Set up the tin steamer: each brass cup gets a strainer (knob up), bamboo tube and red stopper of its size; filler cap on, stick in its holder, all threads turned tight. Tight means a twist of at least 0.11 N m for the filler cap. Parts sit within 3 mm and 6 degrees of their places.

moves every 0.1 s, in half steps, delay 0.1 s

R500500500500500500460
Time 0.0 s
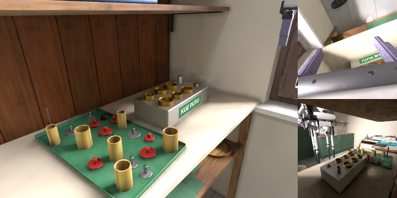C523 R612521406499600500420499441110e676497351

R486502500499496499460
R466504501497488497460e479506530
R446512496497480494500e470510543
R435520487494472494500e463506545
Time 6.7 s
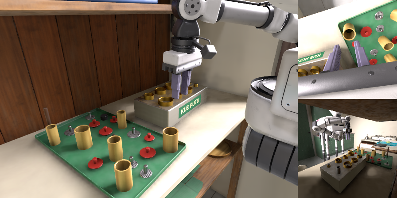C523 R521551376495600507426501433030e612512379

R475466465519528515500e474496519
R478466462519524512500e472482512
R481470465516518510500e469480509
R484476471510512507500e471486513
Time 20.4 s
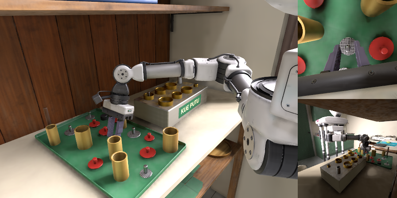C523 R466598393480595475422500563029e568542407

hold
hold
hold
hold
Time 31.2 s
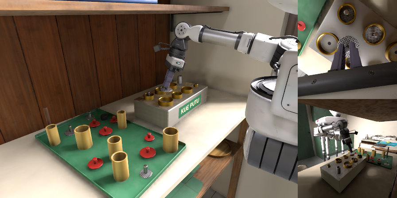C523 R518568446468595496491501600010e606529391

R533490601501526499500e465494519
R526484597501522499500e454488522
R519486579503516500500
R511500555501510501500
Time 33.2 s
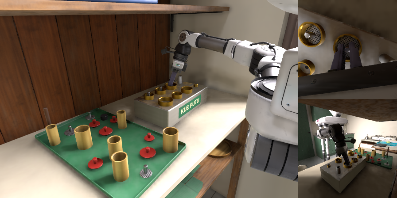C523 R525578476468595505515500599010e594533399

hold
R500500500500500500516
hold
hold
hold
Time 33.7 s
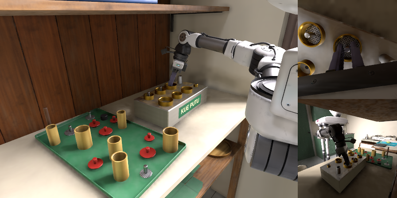C523 R525577476468595505515500599023e594534399

R500496500
R499478499
R493460496
R471458489500498500500
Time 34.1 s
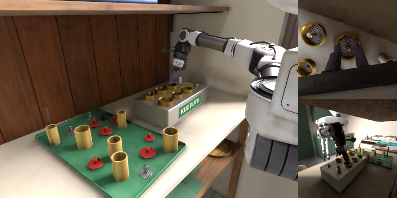C523 R525574476468595505515500599026e594533399

R449466481501496501500
R424480472501492501500
R407490467500488503500e461490512
R396500461500484503500e454494514
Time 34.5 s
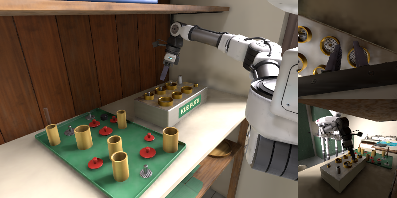C523 R512568472467594504511500599026e589530400

R396504461500484503500e451500514
R396508461499484504500e447508515
R397510463500482506500e442508517
R397510463500482506500
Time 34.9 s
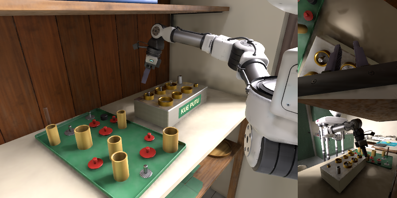C523 R489569463464593499498500600026e578530404

R399510461500482506500
R399512461499480504500
R399514461499480504500e424510507
R396514461500482506500e422506503
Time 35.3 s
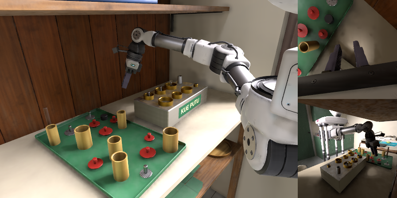C523 R467572455462592493484501599026e564533406

R399514461502484504500
R399516461500484503500
R400520463499484504500
R404522464499486504500
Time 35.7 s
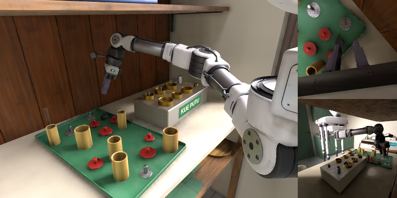C523 R444575446461591488471500596026e546535406

R414526468500490503500e426512482
R439528477500492503500
R464528488
R487518496
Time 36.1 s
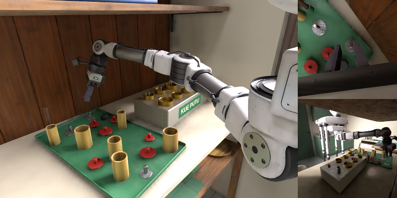C523 R429581440460590484464500593026e530539403

R496506499
R500500500
hold
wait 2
R506536506
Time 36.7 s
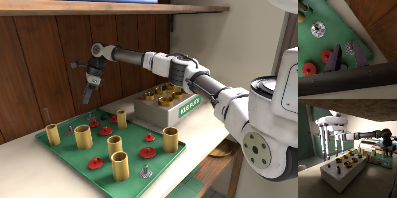C523 R427583440460590485464500593026e528540403

R510572510
R507580507
R501560501e504528504
R501532499e500508503
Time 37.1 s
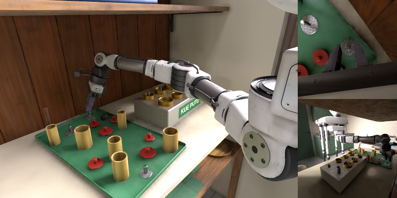C523 R429594441459590484464500593026e530547404

R500510500
hold
hold
hold
R500500500500500500473
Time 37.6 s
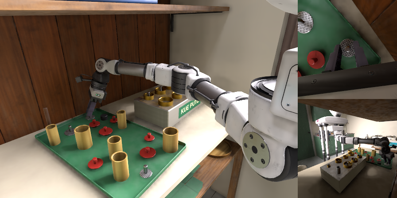C523 R429598441460590485464500593026e531548404

hold
hold
hold
hold
hold
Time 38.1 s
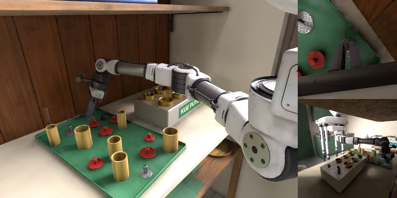C523 R429599441460590485464500593010e531548404

R503496500
R510478501
R523458505
R554448510
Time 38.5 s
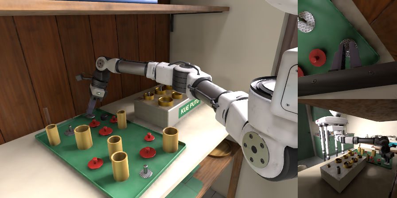C523 R430595441459590485464500593010e532547404

R579448512500502500500
R594446518e589470514
R597446518499502499500e589466505
R598448516499504499500
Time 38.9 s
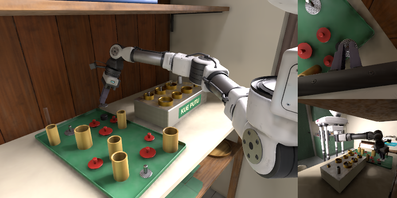C523 R448584444459590486465499594010e547542407

R598448516500504500500
R597450518500504500500
R599454518499504499500e578478488
R604462519499506499500e577478486
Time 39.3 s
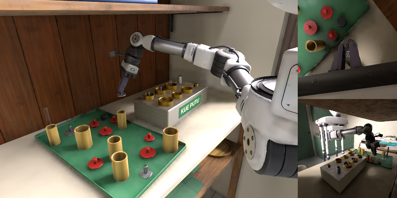C523 R469573448459590487469499595010e565536407

R607468519e577488483
R607476519500504500500e576496481
R607484519499506499500e574500477
R608490520499506499500e572502474
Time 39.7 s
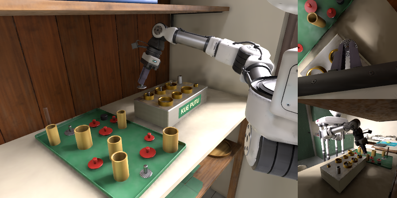C523 R492566452458590489472499596010e583533403

R609494519500506500500e569504474
R609496519500504500500e566504472
R611498520499504499500e557504472
R609500522499504499500e552506472
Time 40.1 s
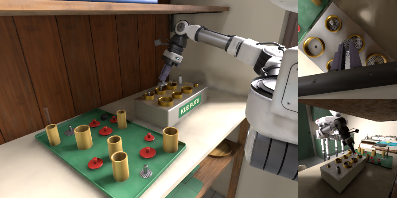C523 R516565456458590490476499597010e598534398

R608498520500504500500e548506473
R602494518500504500500e540502475
R594496515500504500500e535498475
R567508511
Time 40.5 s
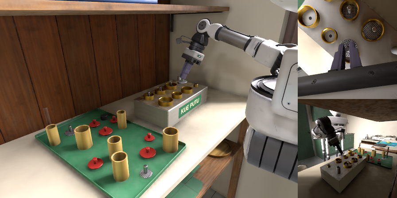C523 R539564460457590491479500598010e608535392

R540516508
R517514505
hold
hold
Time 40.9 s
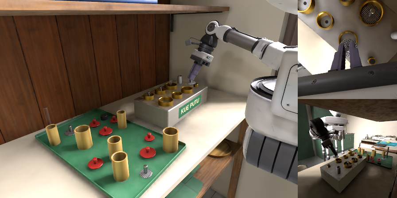C523 R547567462457590492480500598010e612537389

hold
R487504496500502500500
R477508495
R476508496
R483510498
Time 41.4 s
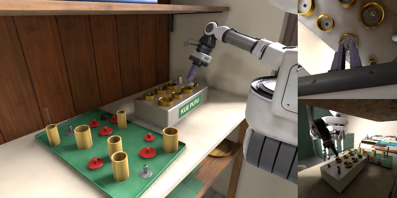C523 R544567461457590492481500598010e612537389

R493516499
R497522500
R500526500
R500528500
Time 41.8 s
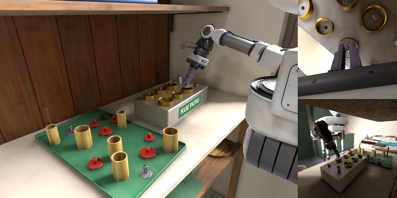C523 R542571461457590492481500598010e612539390

R500526500
R500526500
R500514500e503498497
R500504500e500494500
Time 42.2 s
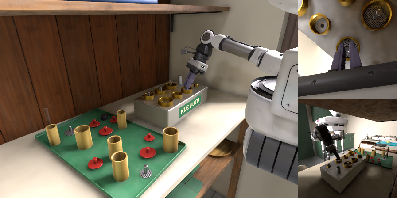C523 R542576461457590492481500598010e613542390

hold
hold
R500500500500500500510
R500500500500500500508
hold
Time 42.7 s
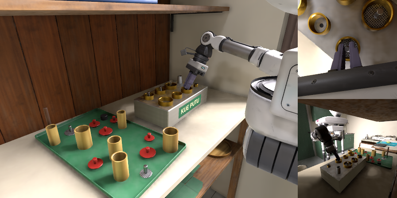C523 R542577461457590492481500598010e613542389

hold
hold
hold
R500496500
R500480500
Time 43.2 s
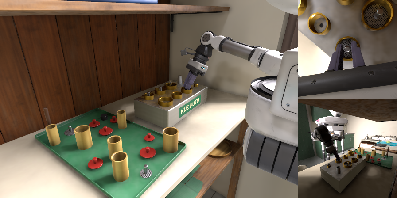C523 R542577461457590492481500598018e613542389

R498464496500498500500
R490464476499494499500
R479474452500486497500
R469486426500480497500e518490484
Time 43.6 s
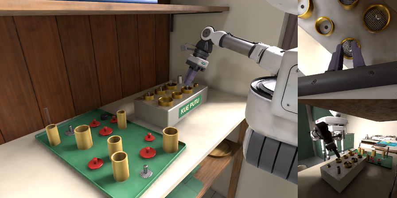C523 R541571459458590491479500598018e612539389

R461492408500474497500e521490481
R457494401500472497500
R454496398501472499500
R455500396501472499500
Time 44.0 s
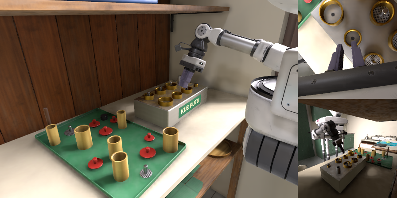C523 R533569440462591484462500592018e616537386

R455502396500470497500e504496496
R455506396500470497500e497490500
R455508399500472497500
R455508399500472497500
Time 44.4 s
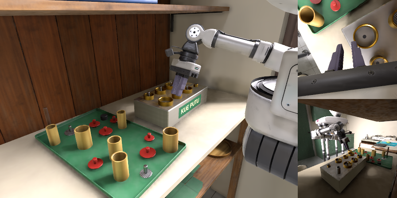C523 R523569418468592478443500582018e617537385

R455510399501470499500
R455516399501472499500
R457518401501472499500e472494520
R458520402501472499500
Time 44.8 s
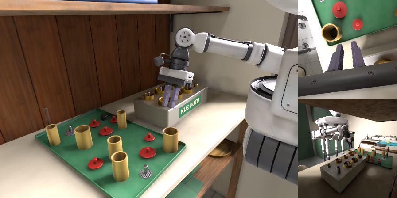C523 R514572396475593473427500568018e613537388

R457522401501472499500
R457526401501472499500
R458528405501472499500
R460528409501474499500e434490534
